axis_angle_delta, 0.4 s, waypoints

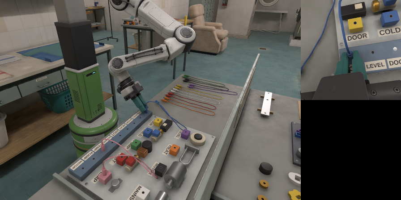R 584 -222 59, 64 0 -77, 0 -100 0, 11. Base. Camera 1000 -837 535, -45 73 -50, 85 52 -1

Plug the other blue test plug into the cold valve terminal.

position: 0.0 0.0 0.0; rotation: 0.80 0.37 0.47 0.1; gripper: 2.2
base: 0.0 0.0 0.0
